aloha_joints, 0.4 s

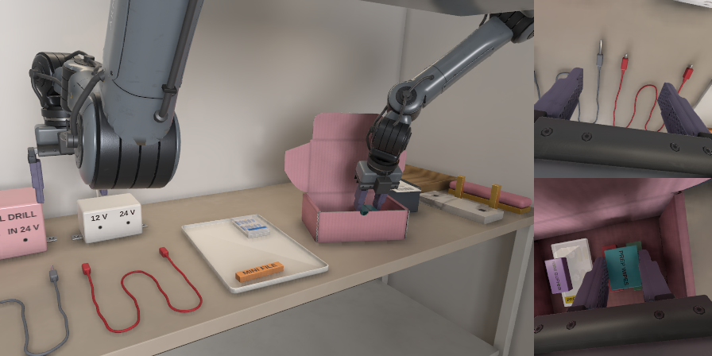R joints 64 59 -114 106 -32 -47 -34, 417 -349 63, 40 -19 -90, -42 -91 0, 39. L joints 21 5 -3 84 25 -106 155, 542 295 155, 0 0 -100, -4 -100 0, 94. Torso joints 704. Base. Camera -241 382 380, 81 -53 -26, -54 -84 3
[0.367, 0.095, -0.058, 1.459, 0.431, -1.842, 2.706, 1.00, 1.114, 1.027, -1.986, 1.851, -0.556, -0.827, -0.592, 0.41, 0.704, 0.000, 0.000, 0.000]

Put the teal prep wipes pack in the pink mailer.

[0.366, 0.094, -0.057, 1.459, 0.431, -1.842, 2.706, 1.00, 1.105, 0.990, -2.031, 1.799, -0.491, -0.813, -0.608, 0.57, 0.704, 0.000, 0.000, 0.000]
